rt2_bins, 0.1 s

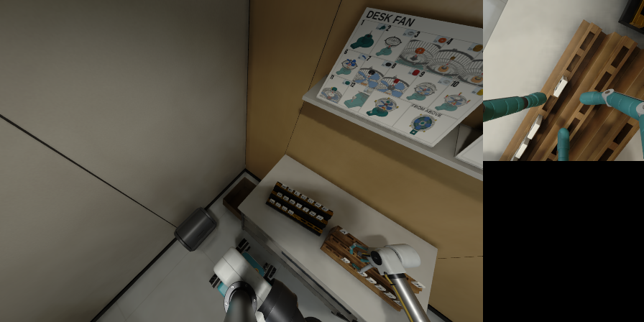R 468 -379 129, 0 1 -100, 100 4 0, 49, tips 0 -31 199, 26 15 200, -27 16 199. Base. Camera 33 37 1128, 41 38 -83, 67 -74 -1

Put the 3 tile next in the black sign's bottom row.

0 127 106 125 128 128 128 183 128 128 128 128 128 128 128 128 128 128 128 128
